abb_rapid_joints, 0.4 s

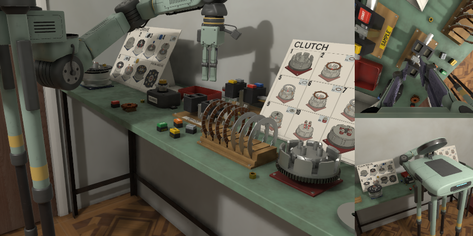R joints -24 115 76 98 62 99 -21, 626 -243 156, 0 1 -100, -86 -52 0, 27. Torso joints 591. Base. Camera -90 -1032 356, 57 76 -31, 81 -59 1
MoveAbsJ [-23.6,115.3,76.2,98.3,62.5,99.3,-21.0], vmax, fine, tool0;
g_MoveTo 27.2;
Set_torso [590.9];
Set_base [0.0,0.0,0.0];

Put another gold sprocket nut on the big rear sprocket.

MoveAbsJ [-5.4,114.6,84.4,84.8,66.0,97.5,-22.6], vmax, fine, tool0;
